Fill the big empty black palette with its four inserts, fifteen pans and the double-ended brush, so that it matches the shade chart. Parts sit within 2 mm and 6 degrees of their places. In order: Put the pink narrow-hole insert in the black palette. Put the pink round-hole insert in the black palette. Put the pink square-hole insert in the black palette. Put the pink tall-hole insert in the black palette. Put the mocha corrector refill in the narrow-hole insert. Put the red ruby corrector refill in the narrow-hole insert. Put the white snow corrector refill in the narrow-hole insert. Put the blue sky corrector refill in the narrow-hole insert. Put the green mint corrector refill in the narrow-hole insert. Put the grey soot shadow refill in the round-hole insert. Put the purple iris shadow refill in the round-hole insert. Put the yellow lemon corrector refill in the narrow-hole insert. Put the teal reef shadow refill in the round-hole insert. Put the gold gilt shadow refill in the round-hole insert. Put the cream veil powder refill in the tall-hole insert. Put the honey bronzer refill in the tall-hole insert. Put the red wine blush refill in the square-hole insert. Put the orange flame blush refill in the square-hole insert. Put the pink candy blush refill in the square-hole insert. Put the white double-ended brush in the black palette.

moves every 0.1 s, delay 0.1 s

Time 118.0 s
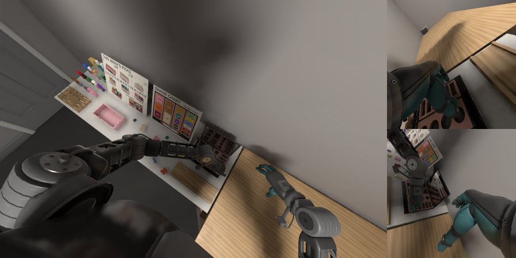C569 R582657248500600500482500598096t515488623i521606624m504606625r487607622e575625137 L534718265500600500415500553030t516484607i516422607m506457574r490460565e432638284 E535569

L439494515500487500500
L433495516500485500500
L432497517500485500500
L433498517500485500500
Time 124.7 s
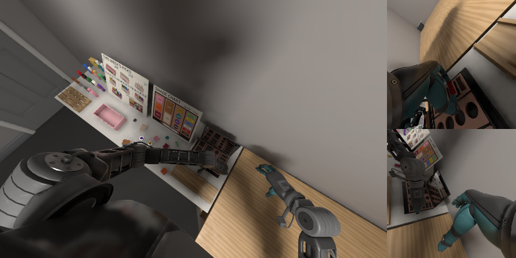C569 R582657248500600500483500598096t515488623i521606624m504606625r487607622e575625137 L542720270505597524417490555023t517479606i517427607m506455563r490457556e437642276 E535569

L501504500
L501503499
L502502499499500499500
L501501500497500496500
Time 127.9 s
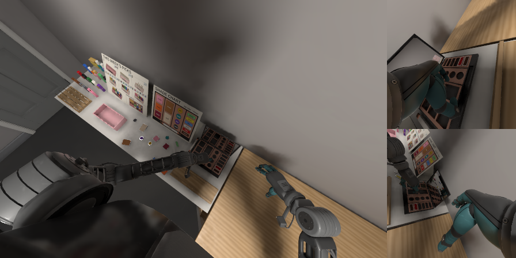C569 R582657248500600500482500598096t515488623i521606624m504606625r487607622e575625137 L510716280500600506406502466030t516484607i516422607m506457574r490459565e404641241 E535569

L448503518499457500500e492487447
L448504518499457500500e491488465
L449505518499456499500e491490478
L449506517498457499500e491492489
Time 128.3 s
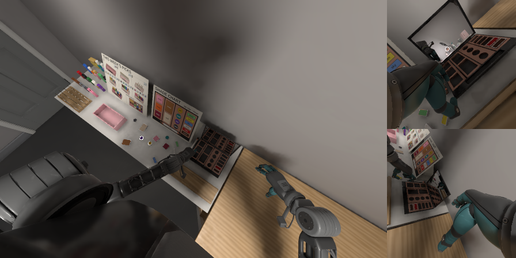C569 R582657248500600500482500598096t515488623i521606624m504606625r487607622e575625137 L487717288499600503447502415030t516484607i516422607m506457574r490459566e400636225 E535569

L453507517499460499500e493495497
L459508515499464500500e499498497
L469509511499471500500e501501499
L479507507499480500500e502502501
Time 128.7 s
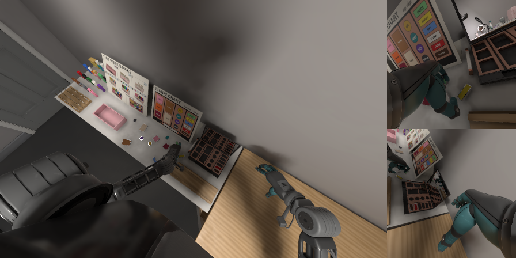C569 R582657248500600500482500598096t515488623i521606624m504606625r487607622e575625137 L472719294500600501490501401030t516484607i516422607m506457574r490459566e398635224 E535569

L487505505500488500500e502501501
Le502500499
hold
hold
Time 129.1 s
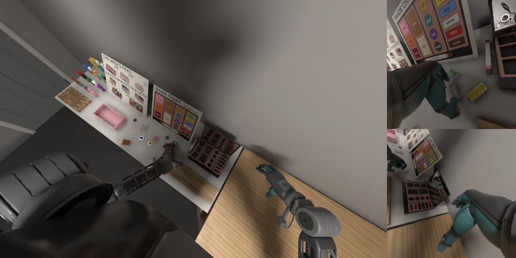C569 R582657248500600500483500598096t515488623i521606624m504606625r487607622e575625137 L467721295500600501505501400030t516484607i516422607m506457574r490459566e399635224 E535569

hold
L501505499
L501509499499501500500
L500509499
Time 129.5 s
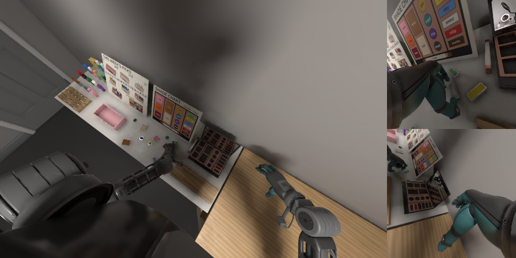C569 R582657248500600500482500598096t515488623i521606624m504606625r487607622e575625137 L468723295500600500504500400030t516484607i516422607m506457574r490459566e399635225 E535569

L500505500t501496499i501505500
Lt501495499
L500501500
Lt500496500i500505500
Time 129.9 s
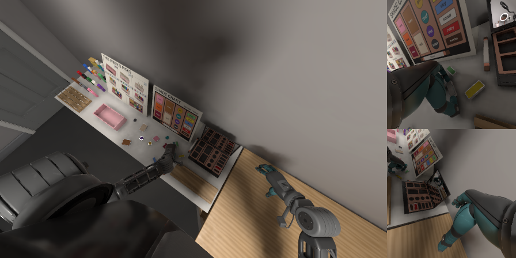C569 R582657248500600500482500598096t515488623i521606624m504606625r487607622e575625137 L467724295500600500504500400024t516481606i517427608m506457574r490459566e400636225 E535569

Lt500499500i500502500r500500499
Lt500497500i500504499m500500498r500500497
L500500499t500495499i501505498m500500497
L500495499m500500497r500500497
L502489499501501500500t501494498i501506498m500500497r500500497
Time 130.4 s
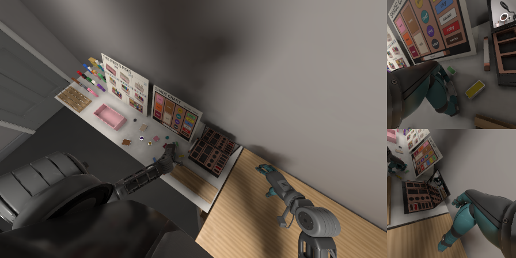C569 R582657248500600500482500598096t515488623i521606624m504606625r487607622e575625137 L467724295500600500504500400023t516480606i517427607m506456571r490459563e399635225 E535569

L510487498501508501500t501493498i501507498m500500497
L521489495502517502500m500500497r500500497
L535490491503528503500m500500497r500499497
L544491488504535504500
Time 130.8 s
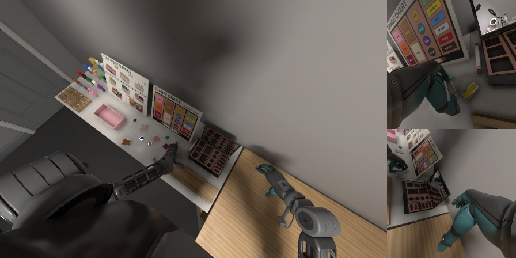C569 R582657248500600500482500598096t515488623i521606624m504606625r487607622e575625137 L475719293498600503483502402023t517480606i517427607m506456568r490459560e397635228 E535569

L548492487504539505500m500500497r500499497e496506538
L550494486503540504500e500507544
L549495486503540504500m500500497r500499498e505508546
L550496486503540504500e512508547
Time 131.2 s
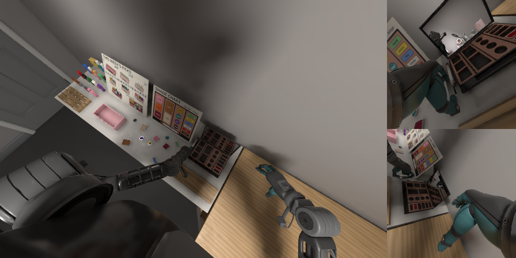C569 R582657248500600500482500598096t515488623i521606624m504606625r487607622e575625137 L497716287494599511429504430023t517480606i517427607m506456564r490458556e398638244 E535569

L550497486504540504500e518507550
L550498486503540504500m500499499
L550500486503540504500
L550500486503540504500
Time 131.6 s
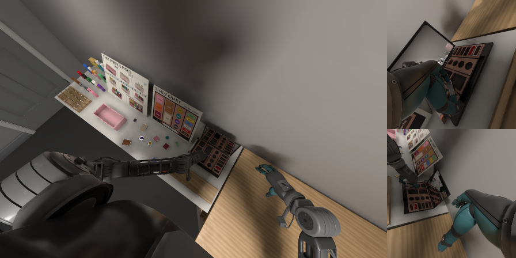C569 R582657248500600500483500598096t515488623i521606624m504606625r487607622e575625137 L517716282496598520403501477023t517480606i517427607m506455563r490457556e407640263 E535569

L549501486503540504500
L548502486503539504500
L545504488503536504500
L541504489502533504500
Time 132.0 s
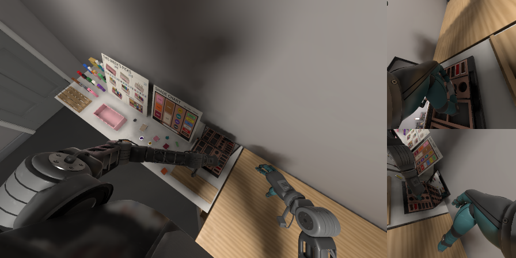C569 R582657248500600500483500598096t515488623i521606624m504606625r487607622e575625137 L533717277501597525403495523023t517480606i517427607m506455563r490457556e425639282 E535569

L533505491501527503500
L526504493501521502500
L517505494501515502500
L512503497500510501500
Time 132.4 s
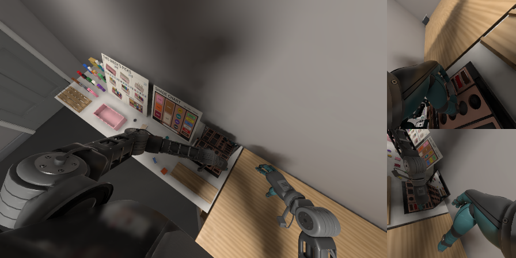C569 R582657248500600500482500598096t515488623i521606624m504606625r487607622e575625137 L544719274506596527415491551023t517480606i517427607m506455563r490457556e441634290 E535569

L506502499500505501500
hold
hold
hold
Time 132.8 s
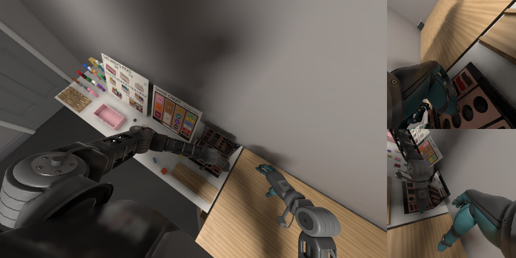C569 R582657248500600500482500598096t515488623i521606624m504606625r487607622e575625137 L545719274506596526417490555023t517480606i517427607m506455563r490457556e443634291 E535569

hold
L500502500498500501500
L500505500497501502500
L500505501
L500504500
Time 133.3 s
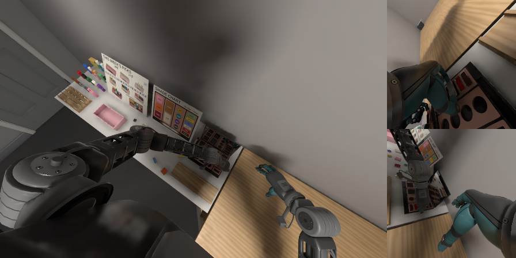C569 R582657248500600500483500598096t515488623i521606624m504606625r487607622e575625137 L545721274504597524418490556023t517480606i517427607m506455563r490457556e445633292 E535569

L501503499499500500500
L502502498498500499500
L502501499497500496500
L499501499496501493500
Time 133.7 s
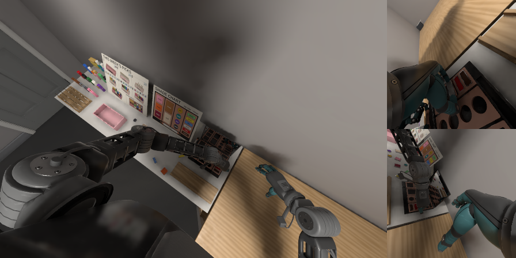C569 R582657248500600500483500598096t515488623i521606624m504606625r487607622e575625137 L546721274505597522418492556023t517480606i517427607m506455563r490457556e445633292 E535569

L498501498
L498502498497501498500
L499502499493500503500
L500503501490500507500t499495499i501505499
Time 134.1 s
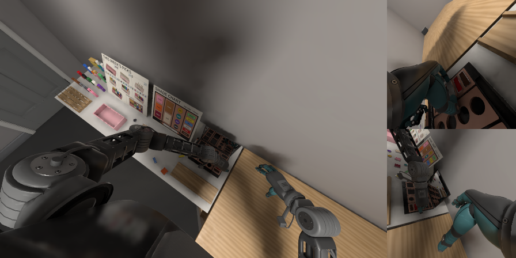C569 R582657248500600500483500598096t515488623i521606624m504606625r487607622e575625137 L546722273510598516418499557023t517480606i517427607m506455563r490457556e444632293 E535569

L500503501492500506500t500498500i501502500
Lt500501500i500499500
Lt499503500i499496501
L499502499500500501500
